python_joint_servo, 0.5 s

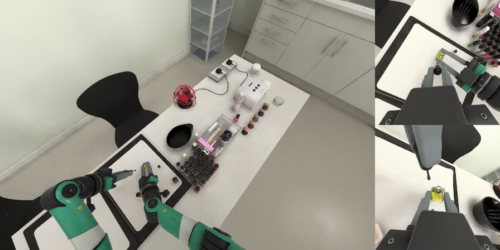R joints -50 32 39 -56 -37 45, 448 147 49, 79 16 -59, 46 -79 40, 29. L joints 15 23 95 -153 107 150, 421 205 141, 26 -38 -89, -46 -86 24, 17. Torso joints 286. Base. Camera 261 -18 763, 44 -13 -89, -28 -96 0
right.servo_j([-0.876, 0.555, 0.676, -0.973, -0.654, 0.783])
right.gripper.move(0.029)
left.servo_j([0.266, 0.400, 1.662, -2.668, 1.864, 2.620])
left.gripper.move(0.017)
torso.move(0.286)
base.move(0.000, 0.000, 0.000)

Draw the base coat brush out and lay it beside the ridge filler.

right.servo_j([-0.771, 0.281, 1.192, -0.393, -0.660, 0.366])
right.gripper.move(0.000)
left.servo_j([0.506, 0.192, 1.742, -2.469, 1.706, 1.399])
left.gripper.move(0.000)
